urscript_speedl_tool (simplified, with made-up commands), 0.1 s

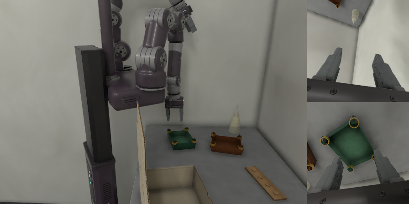R 112 484 1103, 7 99 12, -98 4 21, 61. L 209 26 1259, 51 85 7, -13 0 99, 60. Base. Camera 658, 0 33 94, 100 1 0

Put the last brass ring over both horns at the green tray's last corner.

halt
